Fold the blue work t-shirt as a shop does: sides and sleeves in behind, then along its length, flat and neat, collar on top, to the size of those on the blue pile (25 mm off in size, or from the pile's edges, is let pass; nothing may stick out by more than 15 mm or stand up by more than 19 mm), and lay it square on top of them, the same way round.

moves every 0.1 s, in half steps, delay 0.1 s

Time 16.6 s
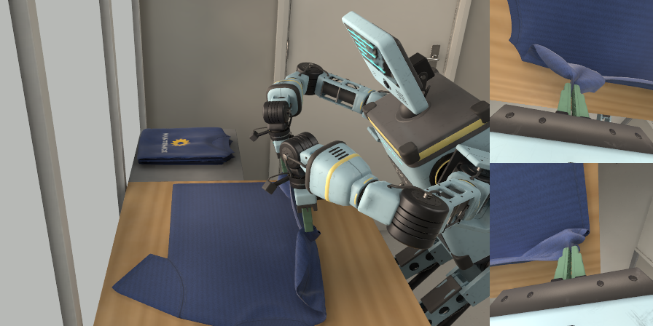C526 R538697634520598501492500600004e558638704 L543678523518598499501500600004e585634467

R519500502500498500500e507492508 L520500503500498500500e512496491 B510501499
R519500505 L522498504e510494493 B510501499
R520498503 L523498503e509494494 B510501498
R517500501 L520500500 B510502498
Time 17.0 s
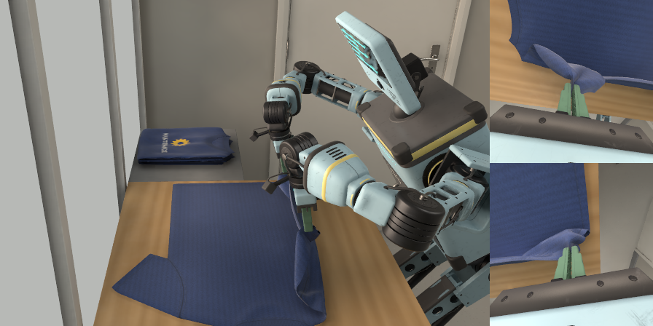C526 R538696634520598501492500600004e556637705 L543677523517598500501500600004e583633465

R516500502 L517502501 B509502498
R517500501 L519500502 B509501499
R516500502 L519500502 B508501499
R513500503 L516500502 B507501499
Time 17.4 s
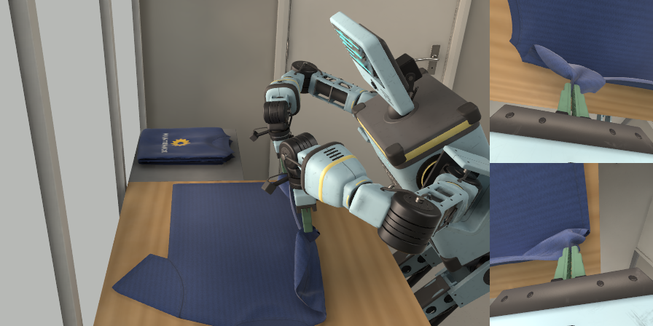C526 R538696634520598501492500600004e554637706 L542678523517598499501500600004e580633462

R512500501500498500500 L514500501 B507501498
R512500501 L513498503501498498500 B506501499
R510500500 L510498503 B505501499
R508500499 L510500500500500500500 B505500499
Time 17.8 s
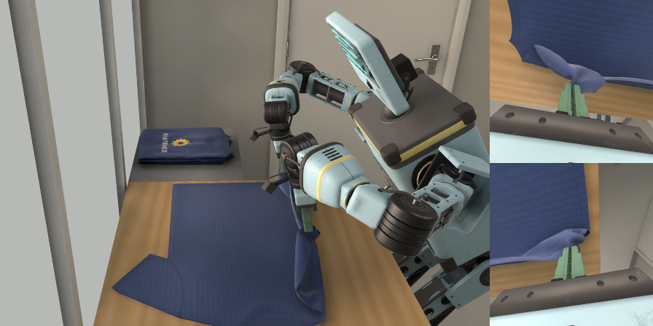C526 R538697634520598501492500600004e552637706 L542678523518598500501500600004e578633461

R507498500 L508500499 B504500499
R503500502 L504500501 B503500500
R504500501
L503500500
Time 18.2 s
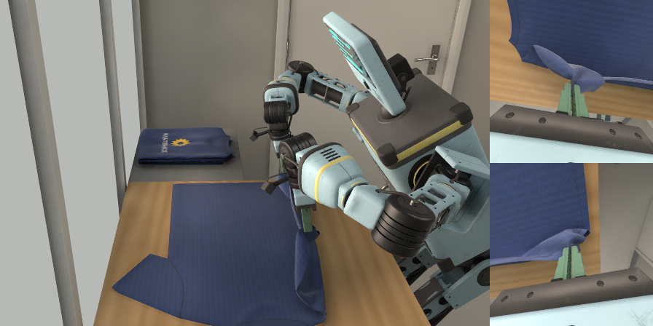C526 R537697634520598501492500600004e551637707 L542678523518598500501500600004e577633461

hold
hold
hold
hold
hold
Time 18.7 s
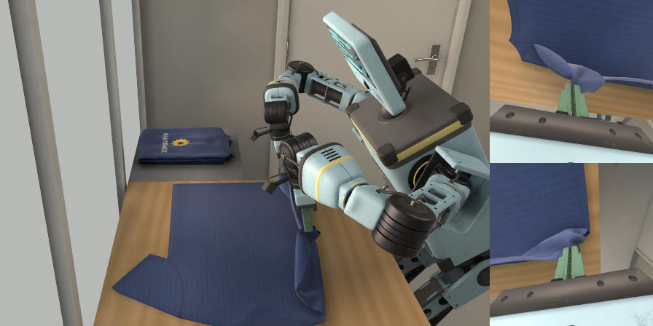C526 R538697634520598501492500600004e551637707 L542678523518598500501500600004e578633461

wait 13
R497500500501500496500 L494500501500502497500
R496500499500500490500 L488502499499506492500
R491502498501500486500 L481504498497508488500
R488502499502500481500 L478506499497510485500
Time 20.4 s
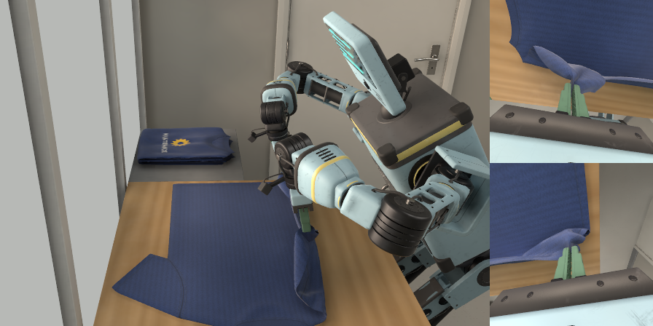C526 R537697634526597502492500600004e550638705 L540678523523597498505501600004e574633463

R488504499501500478500 L476508499498512483500
R488504499503500477500 L474508498496512482500e470494530
R488502499503500477500 L474508498496514482500e470480535
R487502500501500476500 L474508498497514480500e472478537
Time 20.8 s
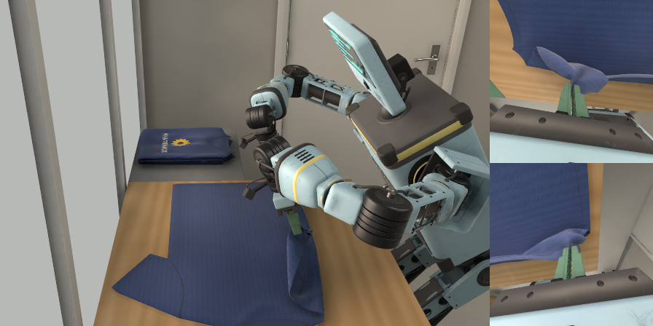C526 R534697634542590504492500600004e546640700 L535680522536593493515502599004e568632469

R489504501501500476500 L474510498497512480500e470484540
R490506500503500477500 L476512499496512482500e471484541
R488506499503500477500 L476512499496514482500e470484545
R488504499501500478500 L476512499496514482500e468490548
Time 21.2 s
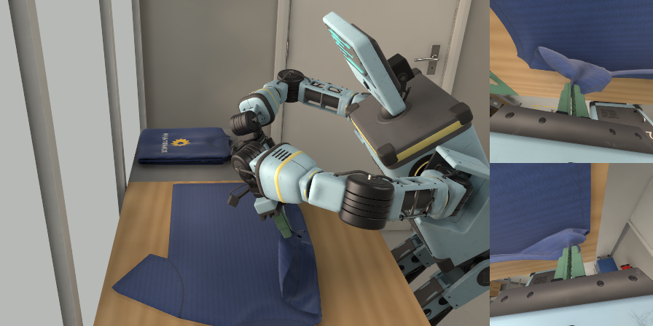C526 R531698634559581505492500600004e542643695 L529682522549586487525501597004e561628479

R490506500501500478500 L476514499495512484500e471492548
R488506499502500481500 L473516499497512485500e471494551
R487508500502500484500 L468522498495510486500e471504551
R486510499501500488500 L468526498496510489500e473516545
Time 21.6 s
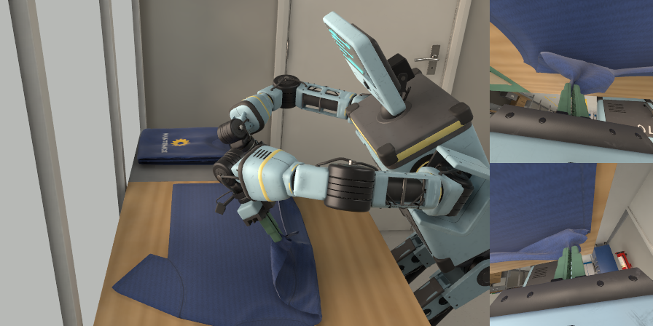C526 R529699634570571506492500600004e539647689 L523686522557579480533500594004e554628490

R487512497501500488500e488508476 L468530498494510491500e473524545
R488512499501500488500e488504476 L470530497494508491500e474528543
R487512500500500487500e488504473 L471532498496510489500e477526550
R487514500501500486500e488506473 L473534499496510489500e476520555
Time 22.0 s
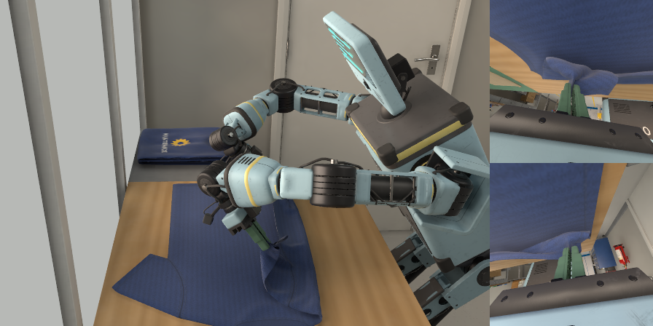C526 R526702633577563506492500600004e536648684 L515694521563573472541500591004e548634500

R489514501501500488500e489506474 L476536499496508492500e481522551
R490514500500500493500e491504478 L478538499496508495500e484528541
R491514498501500496500e491502478 L481536498e486528532
R493514500501500496500e493504482 L486534499498504499500
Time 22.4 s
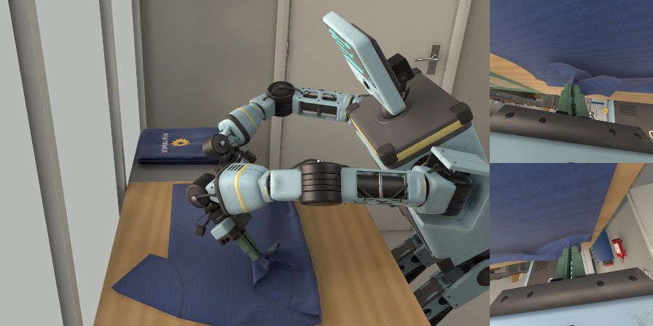C526 R524705633581559506492500600004e534649679 L511701521564570468544500590004e544640510

R494510501e496504489 L488528499498504499500
R497508500501500498500 L493522500
L497512500500502500500
hold
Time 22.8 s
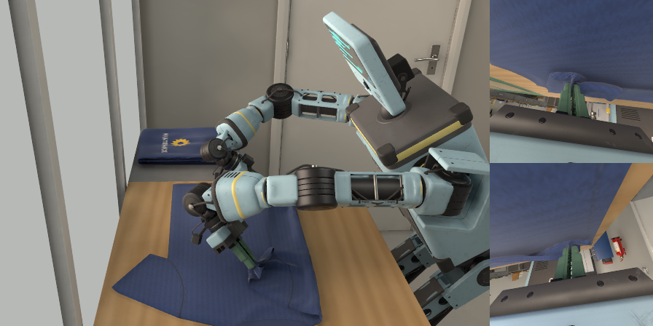C526 R523707633582557507492500600004e533650677 L509706521564569466546500589004e543644513

hold
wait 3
R497502500 L498502499
R494506501498500499500 L500504497
R494506501 L498506496
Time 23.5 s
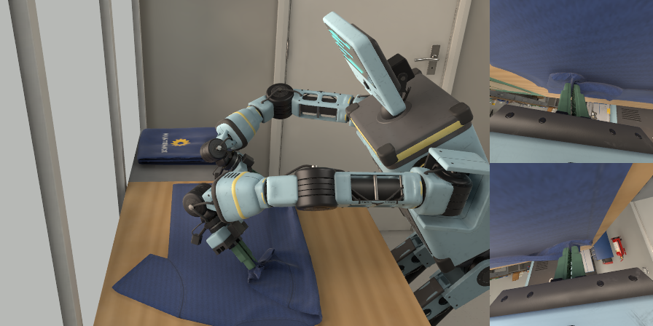C526 R522707633582558506492500600004e533651676 L509706520564569466546500589004e543644513

R493506502 L498508496
R493506502 L497508498
R494506501 L497506498
R494506501 L498506496
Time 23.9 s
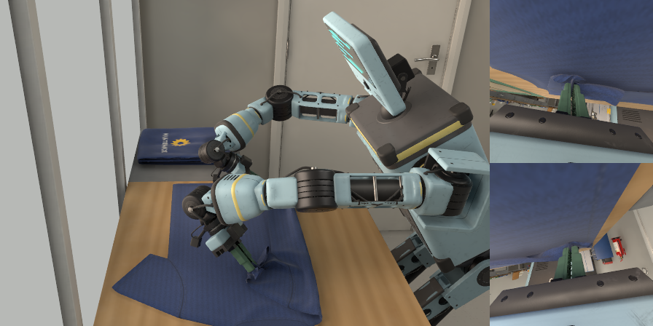C526 R521708633582557506492500600004e533652675 L509707520564569467546500589004e543646513

R493506502 L498506496
hold
hold
hold
